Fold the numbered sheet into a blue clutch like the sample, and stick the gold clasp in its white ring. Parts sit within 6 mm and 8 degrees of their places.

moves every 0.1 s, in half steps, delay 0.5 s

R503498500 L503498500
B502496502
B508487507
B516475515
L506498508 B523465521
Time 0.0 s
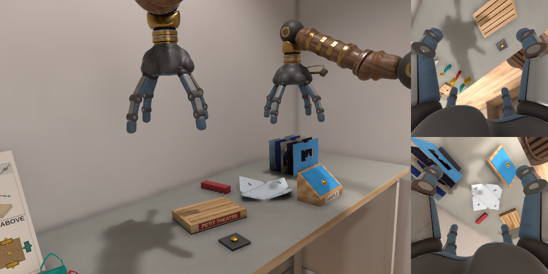C511 R575540541500600500426500432195t500390679i609500679m500609679r391500679e641504467 L477526452500600500574500568196t500610679i610500679m500390679r390500679e497463349

B528457525
B531452527
B531451528
B529454527
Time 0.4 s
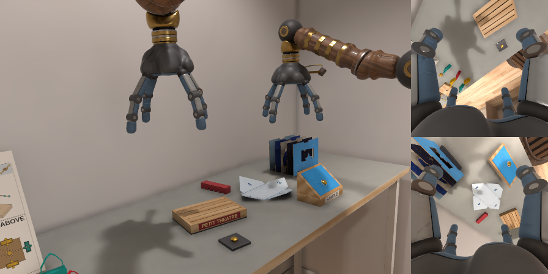C511 R573539544500600501428501431195t500390679i609500679m500609679r391500679e640504473 L477526452500600501572499569196t500610679i610500679m500390679r390500679e499463352

B525461524
B520470518
B513481511
B505492505
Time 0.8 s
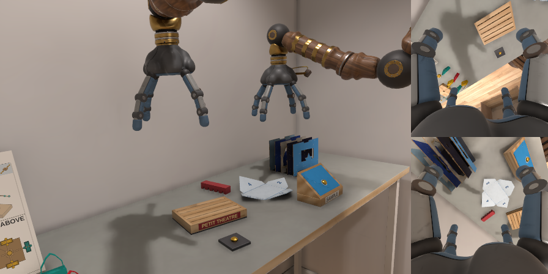C511 R565540563500600500434500425195t500390679i609500679m500609679r391500679e638504496 L477526464500600500566500575196t500610679i610500679m500390679r390500679e507463364

hold
hold
hold
hold
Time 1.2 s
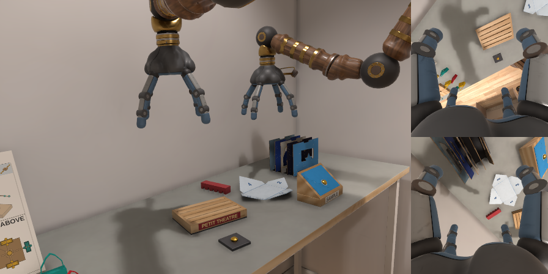C511 R559540574500600500438500421195t500390679i609500679m500609679r391500679e635504510 L476526470500600500562500579196t500610679i610500679m500390679r390500679e513463371

hold
hold
hold
hold
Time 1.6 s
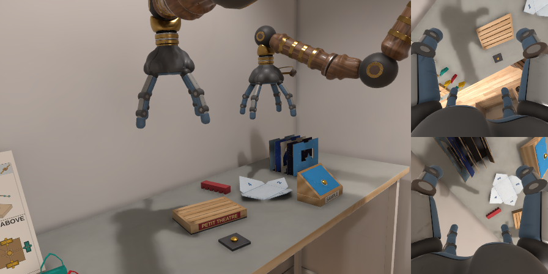C511 R558539572500600500438500421195t500390679i609500679m500609679r391500679e635504510 L476526468500600500561500579196t500610679i610500679m500390679r390500679e513463370

hold
Lt500493503i496500502m500504502r504500502
Lt500459512i478498508m500522508r522499509
R503500503 Lt500421509i451497512m499549512r549498512
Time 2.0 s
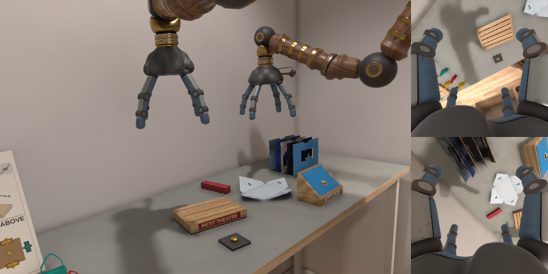C511 R558540574500600500438500421195t500390679i609500679m500609679r391500679e635504511 L476526469500600500562500579196t500610679i610500679m500390679r390500679e513463371

Lt500394490i436496509m499564509r563497509
Lt500401468i444496503m499556503r554497503
Lt500439471i469498500m500531500
Lt500475484i488499499r513499499
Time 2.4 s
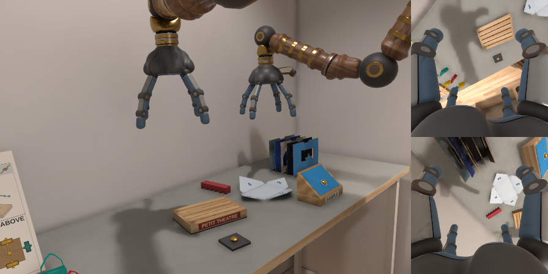C511 R558540573500600500438500421195t500390679i609500679m500609679r391500679e635504511 L476526469500600500561500579182t500598684i604500681m500396681r395500682e513463371

Lt500496497i496500499m500504499r505500499
Lt500506505i489501490m500511490r515501489
Lt500515511i488503472m501512471r509503470
Lt500518512i496505451m501505450r504503451
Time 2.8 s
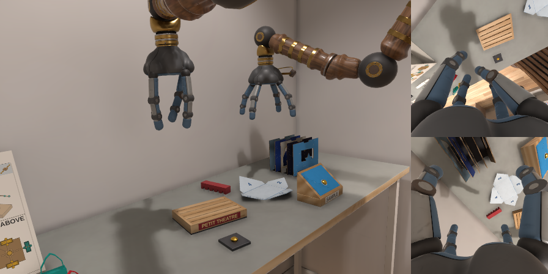C511 R558540573500600500438500421195t500390679i609500679m500609679r391500679e635504511 L476526469500600500562500579000t500478665i540495691m499460691r459496691e513463371

Lt500519512i508504453m501495451r490502454
Lt500521513i511502475m501500466r489501476
Lt500512506m500497486
Lt500507503i505500496m500497496r496500497
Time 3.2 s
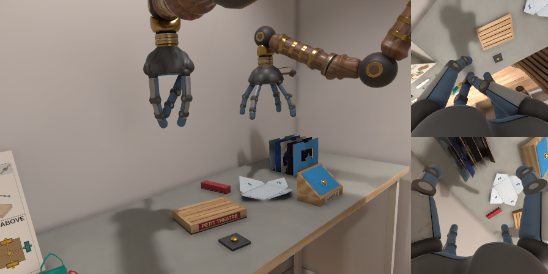C511 R558540573500600500438500421195t500390679i609500679m500609679r391500679e635504511 L476526469500600500562500579000t500478665i525496679m499471681r477498678e513463371

Lt500505503i503500496m500499495
Rt500507503i497500502m500497502r503500502
Rt500540512i482501507m500482507r518501507
Rt500579509i455503512m499455512r545502512
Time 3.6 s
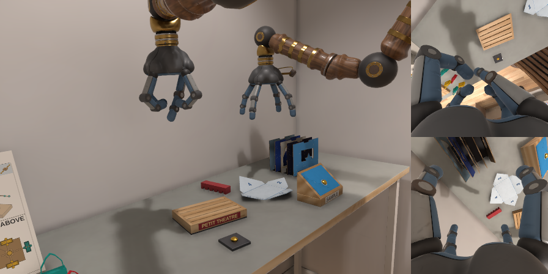C511 R558540573500600500438500421195t500390679i609500679m500609679r391500679e635504511 L476526469500600500562500579010t500495676i531500636m500466637r468500636e513463371

Rt500606490i430505508m499430508r570503508
Rt500599469i447504505m499447505r553503505
Rt500561471
Rt500525483i491501500m500491500r509501500
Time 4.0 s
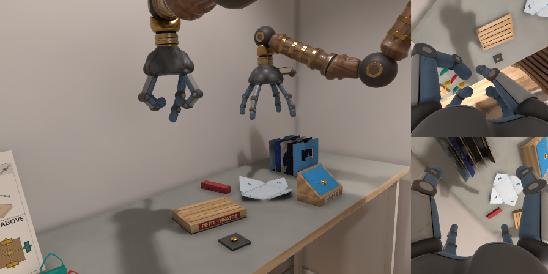C511 R558540573500600500438500421183t500402684i605500681m500605681r395500681e635504511 L476526469500600500562500579016t500501679i534500632m500466632r466500633e513463371

Rt500504496i496500499m500496499r504500499
Rt500493505i488498490m500488490r512499490
Rt500489509i489496470m501486471r516497470
Rt500477515i493496450m501493450r507497450
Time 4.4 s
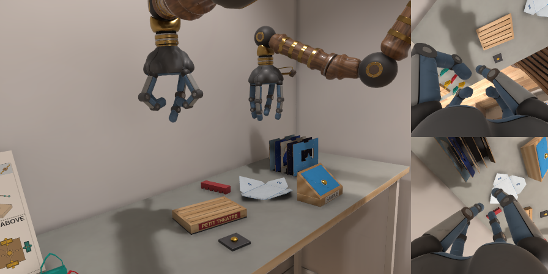C511 R558540573500600500438500421001t500522666i543505691m499543691r457504691e635504511 L476526469500600500562500579016t500501679i534500632m500465632r466500633e513463371

Ri506497452m501504451r493497453
Rt500475515i510498475m501499465r488499475
Rt500490505m500504485
Ri504500497m500504496r495500496
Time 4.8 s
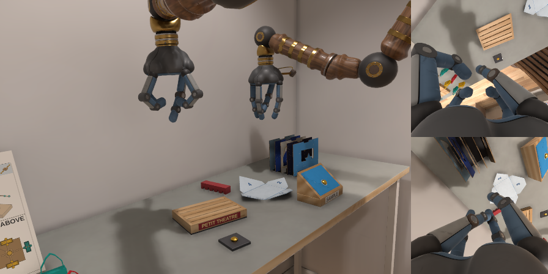C511 R558540573500600500438500421000t500522665i527503680m499529681r474503680e635504511 L476526469500600500562500579016t500501679i534500632m500465632r466500633e513463371

Rm500502497
R499500493498508501500 L514502509498512501500
R493502480496520501500i501500499e482494489 L531512523495532504500
R487512464493536501500e475496474 L547526536492556509500
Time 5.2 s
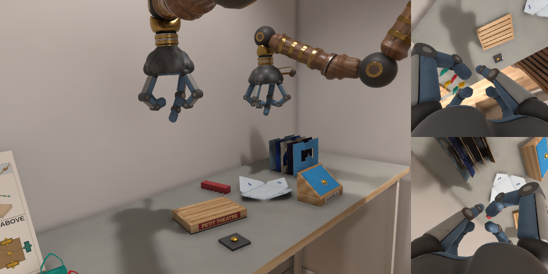C511 R558540573500600500438500421012t500501678i532500636m500533635r468500636e635504511 L476526469500600500562500579016t500501679i534500632m500465632r466500633e513463371

R484524451490550501500 L561544543491576514500
R488538444489558502500 L566558543493588517500e492492531
R492546446488558505500 L565564541494592518500e493490522
R498550449488558505500 L563566538497590518500e496496517
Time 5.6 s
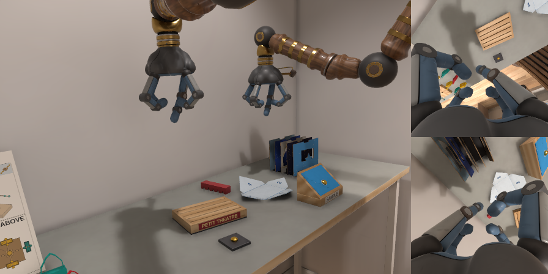C511 R557540571500600498433499426015t500500679i534500632m500534632r466500632e634504509 L479528471499600499570502571016t500500679i534500632m500465632r466500633e512463373

R502554453490560506500 L563568536502590517500e499500508
R502558456491560508500 L559570534506590516500e500498497
R503560458491560511500 L556572534510590515500e500498494
R506562461492560512500 L554574532513590515500e499498493
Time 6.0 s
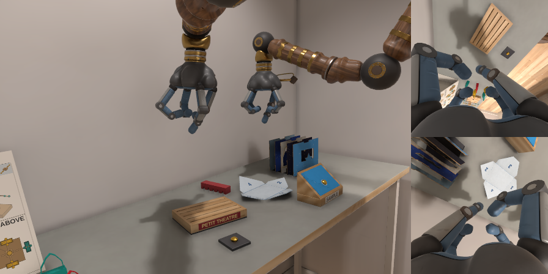C511 R553548559496600491409493460015t500500679i534500632m500534632r466500632e635506501 L491540480485599497598515514016t500500679i534500632m500465632r466500633e510461378

R508564464494560511500 L552574532515592514500e496494493
R511566467495560512500 L550574530516592510500e494490500
R512566468496560514500 L548576530518590506500e489480515
R513566470498556513500 L545578530518586503500e484472543
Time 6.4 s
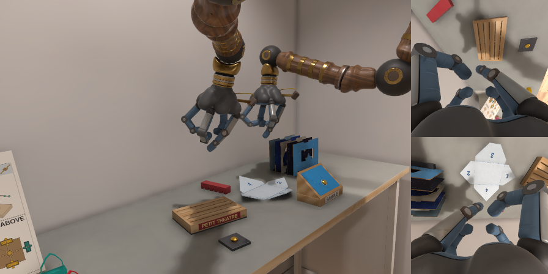C511 R553561549486598488401487506015t500500679i534500632m500534632r466500632e644511494 L504556489476596514582528450016t500500679i534500632m500465632r466500633e510460379

R513566475498550513500 L543576529517576498500e482464577
R513562481499538511500 L534568526514556498500
R512552487500518506500 L524558522507526499500
R510536494 L519540515
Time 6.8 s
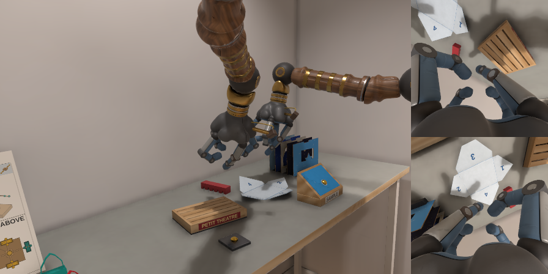C511 R554576542473596494416480550015t500500679i534500632m500534632r466500632e659516488 L515573497487591539528541413016t500500679i534500632m500465632r466500633e509458380

R506516498 L511518506
hold
hold
hold
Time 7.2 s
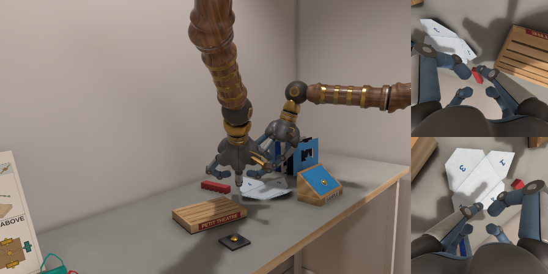C511 R556590538467594501434476572015t500500679i534500632m500534632r466500632e671518486 L523589503506587549490549413016t500500679i534500632m500465632r466500633e508455394

hold
R503498500 L503498500
R504498502 L506496500
L506496500
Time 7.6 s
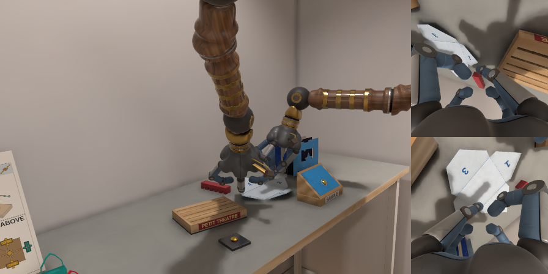C511 R556592537467594501434476571015t500500679i534500632m500534632r466500632e671518486 L524592504506587549491549413016t500500679i534500632m500465632r466500633e509458396

hold
R503498500
hold
R503500500 L502502499
R499520498 L499522498
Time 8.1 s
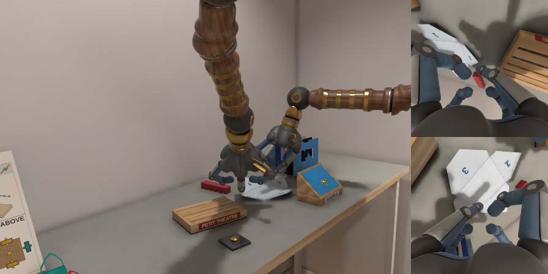C511 R556592537467594501434476571015t500500679i534500632m500534632r466500632e672518486 L525591504506587549491549413016t500500679i534500632m500465632r466500633e509458395

R496540498 L497542500
R497544500503502500500 L501546504
R502538499 L506536510
R504526499500500500500 L513522515
R504514499 L514508519
R503506500 L517502522
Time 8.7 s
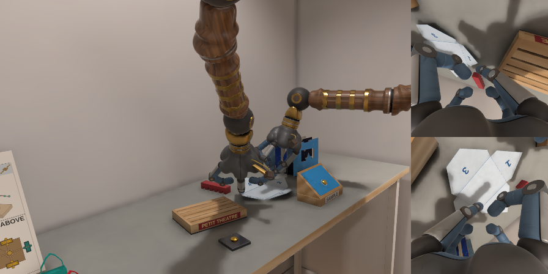C511 R556595537467594501434476571015t500500679i534500632m500534632r466500632e670518486 L524595504506587549491549413016t500500679i534500632m500465632r466500633e510460398

Rt500498501 L517498525
Rt500497502 L517484522500502500500
Rt500496502 L519470518502504499500
L520466520503504497500
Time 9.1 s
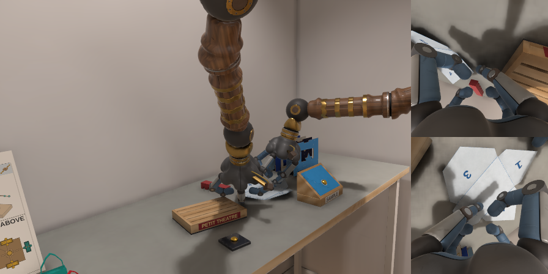C511 R555602537467594502435476572013t500501678i534500632m500534632r466500632e669517486 L525602507506587549491549413016t500500679i534500632m500465632r466500633e514464403

Rt500495503 L524472522503504495500
Rt500495503 L529482525505506493500
R503502500t500494503 L531492526505506493500
R506490500 L531502523505506493500
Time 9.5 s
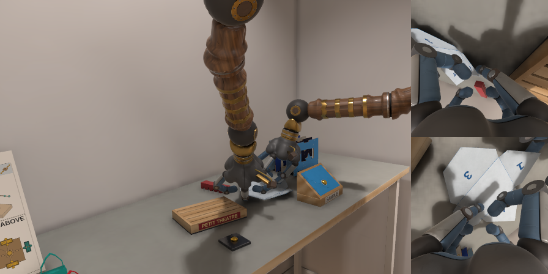C511 R555603537467594502435475572012t500503677i534500632m500534632r466500632e669517486 L529600512507587549490549413016t500500679i534500632m500465632r466500633e514463405

R510474502502502499500t500493503 L527512519505506493500
R522456507508508491500t500498501 L522518516505506493500
R537448513514516483500t500502499 L516520510505504493500
R550460520517520480500t500504498 L511516506505504496500e518480569
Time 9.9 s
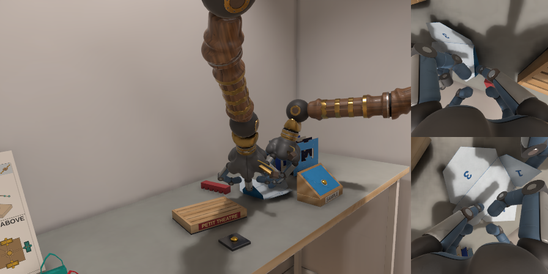C511 R555602537467594502435475572012t500502678i534500632m500534632r466500632e669517486 L534595517512585551489552415016t500500679i534500632m500465632r466500633e513460411

R555476526516520478500 L507514502503504497500e517488556
R559496531514520477500 L504512499502502496500e515498535
R556510534513520475500 L503514497502502496500e513510518
R539520530511518480500 L502510496507508496500e511520501
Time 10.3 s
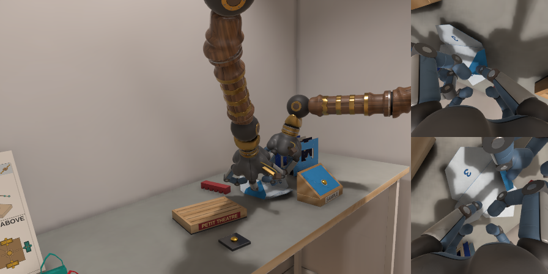C511 R559596539472596507437476573019t500496680i534500632m500534632r466500632e672518486 L539599522519583553488556418016t500500679i534500632m500465632r466500633e515457424

R521526521510514484500 L499504496513512494500t500500501e509524489
R512522516507510486500 L499504496512512492500t500501501e511524491
R505510509 L502502496t500502501
L503500497502502499500t500503501
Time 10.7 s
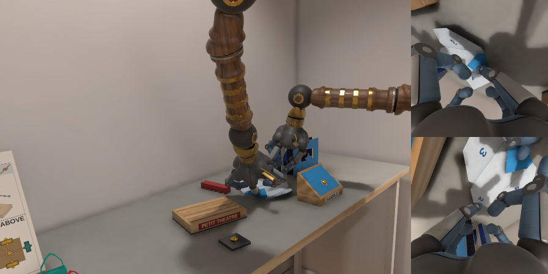C511 R572593546489597521444476580015t500500679i534500632m500534632r466500632e673518486 L540602522523581555489558419016t500500679i534500632m500465632r466500633e518457430

Lt500504502
Lt500505503
hold
R502500499 Lt500505503
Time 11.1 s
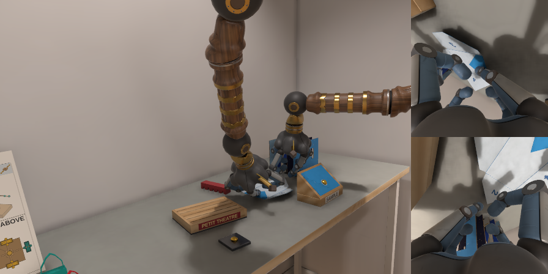C511 R576597551502596527450478583015t500500679i534500632m500534632r466500632e668518486 L540603522531575558485564425012t500497677i534500632m500465632r466500633e519461427

Lt500506503
R500500497
Lt500507504
Lt500507504
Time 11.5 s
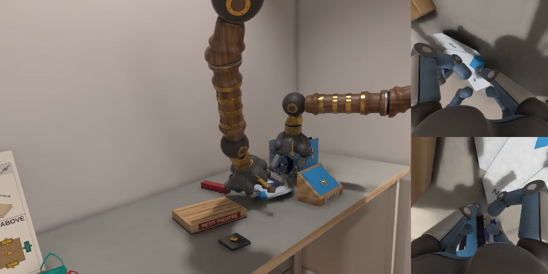C511 R576597551503596527450478583015t500500679i534500632m500534632r466500632e668518486 L540603522531575559485565425013t500498677i534500632m500465632r466500633e519461427

hold
hold
R497510500 Lt500508504
R492524499 L502500499
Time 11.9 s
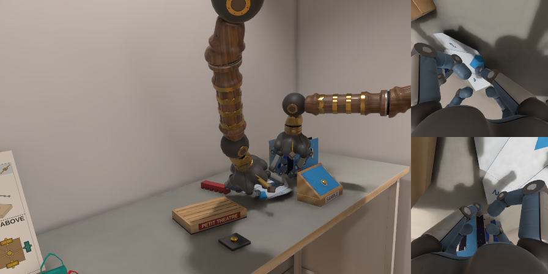C511 R576598551503596527450478583015t500500679i534500632m500534632r466500632e668518486 L540603522531575559485565425013t500498678i534500632m500465632r466500633e519461427

R486522496 Lt500509504
R482510492 Lt500509504
R478502490 Lt500509504
R477498488
R481490487498496501500
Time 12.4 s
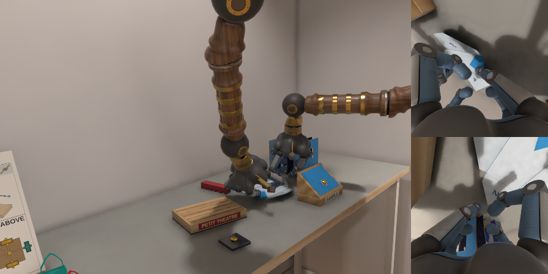C511 R576600551503596527450478583015t500500679i534500632m500534632r466500632e666517486 L540603522531575559485565425013t500498678i534500632m500465632r466500633e519461427

R485476486497488503500
R486470483495480507500
R486474481492476509500
R484482479489472509500 Lt500509505
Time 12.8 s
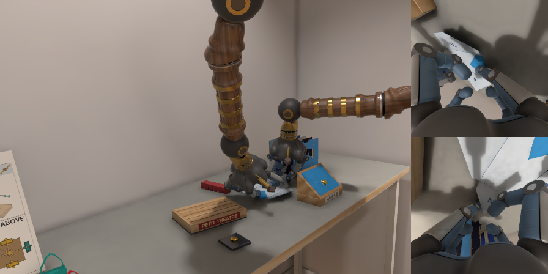C511 R571602549503596527450478584015t500500679i534500632m500534632r466500632e662517486 L540603522531575559485565425015t500499678i534500632m500465632r466500633e519461427

R480490477489470509500
R479498476489470509500 L503496497
R483508478488468508500 L505490496
R487514482488470508500 L506482492500502500500
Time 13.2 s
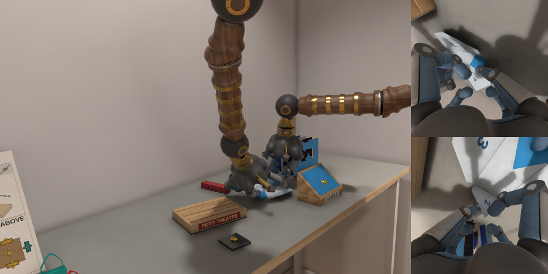C511 R567597546497597524441478578015t500500679i534500632m500534632r466500632e665517485 L540603522531575559485565425015t500500678i534500632m500465632r466500633e519461427

R491518487488472508500 L509476489500504500500
R496516490490474506500 L514474485500506500500t500499500
R499514493490476504500 L518478481501510502500t500494497
R502514496491482502500 L519482479501512502500t500493496
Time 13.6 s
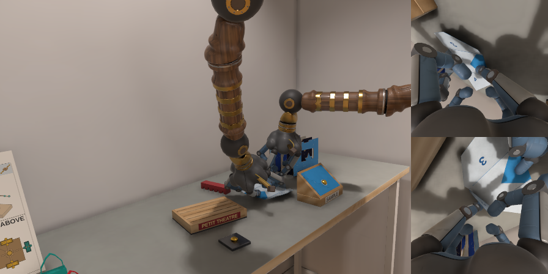C511 R562596540486598514426480564015t500500679i534500632m500534632r466500632e666517486 L540602522531575559485565425017t500502680i534500632m500465632r466500633e518460426

R502514496494488502500 L519484476500510500500
R502510499495484504500 L520488477500510500500t500498499e493488495
R501504502494474505500 L522490476500512500500e495494494
R503502503494468505500 L523492475500512500500e496496493
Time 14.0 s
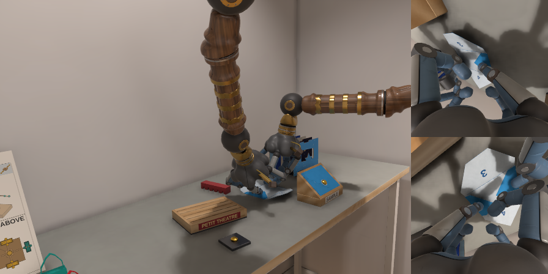C511 R559600537480598502415481549015t500500679i534500632m500534632r466500632e665517487 L542597519533575558482565426022t500507682i534500632m500465632r466500633e514455424

R503502503495466504500t500497502 L520496477500510500500e496496493
R501504502494466502500 L523498477500510500500e499500496
R501504502494466502500t500496503 L524498476500510500500e498500494
R501502502493466504500t500495503 L522500476500510500500e499502493
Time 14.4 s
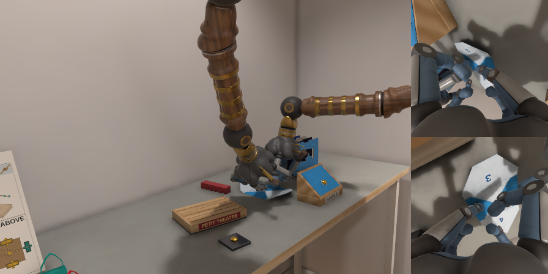C511 R559602536478597495409481537013t500502677i534500632m500534632r466500632e664517487 L547595514537575555476565428016t500501679i534500632m500465632r466500633e512453421

R501504502493466501500 L523504477500510500500e502506496
R501504502493466501500t500496502 L524506479501512502500e503508497
R501504502493466501500t500495503 L525510481501512502500e506512500
R500504500493466498500t500493503 L521512487500510500500e508514503
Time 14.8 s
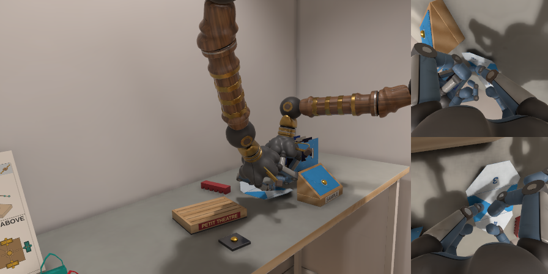C511 R559602537477596485403479514012t500503677i534500632m500534632r466500632e660516489 L551594509541575552470565430015t500500679i534500632m500465632r466500633e511452418

R500504500493466498500t500494503 L514516495500508500500
R502504499494476500500t500495502 L510512499
R504502499499490498500t500492504
hold
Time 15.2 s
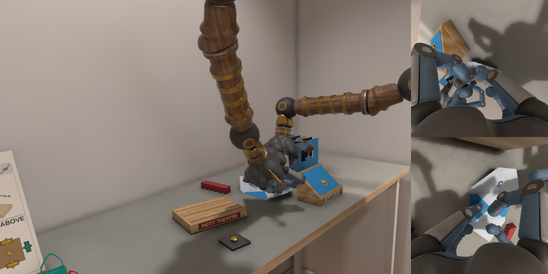C511 R559602537481595474403477489012t500503677i534500632m500534632r466500632e653514493 L556595504545575549464565433015t500500679i534500632m500465632r466500633e511454416

Rt500492504 L502498499
R504504499t500492504
R504504499t500492504
Rt500491505 L503504503
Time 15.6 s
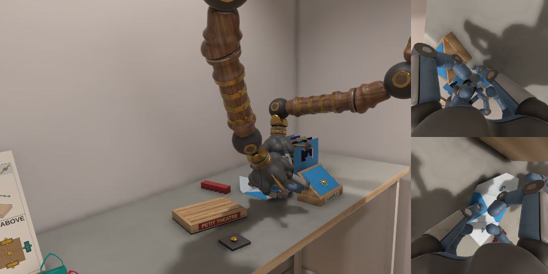C511 R559602537487593466407476471013t500502677i534500632m500534632r466500632e647512496 L559598503547575547461565435015t500500679i534500632m500465632r466500633e512456417

L502516511
L502524517
Rt500491505 L503518521
L504508523
